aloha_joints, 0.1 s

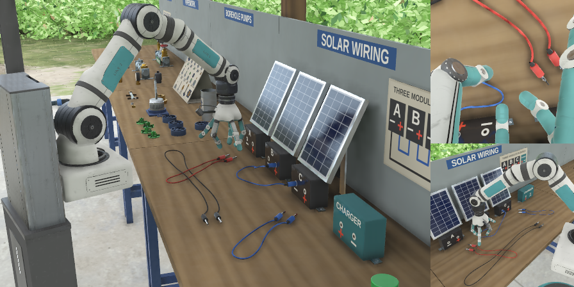R joints -12 35 91 0 55 5, 626 117 96, -3 -1 -100, 99 11 -3, 48, tips 0 -32 147, 109 -35 133, 19 26 147, -19 25 147, -113 -37 129. Torso joints 679. Base. Camera -403 -1512 719, 49 82 -31, 85 -52 -3
[-0.203, 0.619, 1.597, -0.003, 0.954, 0.091, 0.30, 0.000, -0.032, 0.147, 0.109, -0.035, 0.133, 0.019, 0.026, 0.147, -0.019, 0.025, 0.147, -0.113, -0.037, 0.129, 0.679, 0.000, 0.000, 0.000]

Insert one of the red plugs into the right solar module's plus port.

[-0.257, 0.680, 1.493, 0.011, 1.024, 0.088, 0.30, 0.000, -0.032, 0.147, 0.113, -0.036, 0.129, 0.018, 0.026, 0.147, -0.018, 0.025, 0.147, -0.113, -0.036, 0.129, 0.679, 0.000, 0.000, 0.000]
